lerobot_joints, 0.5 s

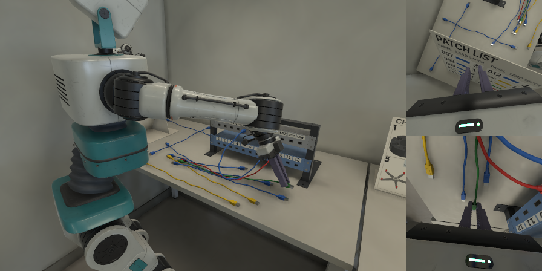R joints 80 40 -102 82 -121 87 124, 548 -367 50, 13 -48 -86, 97 26 0, 13. L joints 139 91 -121 87 -77 94 135, 414 525 269, 24 -24 -94, -70 -71 0, 23. Torso joints 345. Base. Camera -152 -754 530, 58 73 -36, 78 -62 0
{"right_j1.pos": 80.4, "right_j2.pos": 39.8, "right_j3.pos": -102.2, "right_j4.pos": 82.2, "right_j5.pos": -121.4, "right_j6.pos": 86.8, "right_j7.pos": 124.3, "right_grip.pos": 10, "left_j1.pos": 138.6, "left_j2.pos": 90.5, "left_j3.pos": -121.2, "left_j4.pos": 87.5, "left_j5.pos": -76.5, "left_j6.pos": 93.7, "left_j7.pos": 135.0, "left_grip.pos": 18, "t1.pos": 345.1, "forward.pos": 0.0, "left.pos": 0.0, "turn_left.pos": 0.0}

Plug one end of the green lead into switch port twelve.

{"right_j1.pos": 88.8, "right_j2.pos": 51.7, "right_j3.pos": -104.4, "right_j4.pos": 97.8, "right_j5.pos": -124.0, "right_j6.pos": 76.7, "right_j7.pos": 97.6, "right_grip.pos": 0, "left_j1.pos": 138.6, "left_j2.pos": 90.5, "left_j3.pos": -121.2, "left_j4.pos": 87.5, "left_j5.pos": -76.5, "left_j6.pos": 93.8, "left_j7.pos": 135.0, "left_grip.pos": 18, "t1.pos": 344.7, "forward.pos": 0.0, "left.pos": 0.0, "turn_left.pos": 0.0}
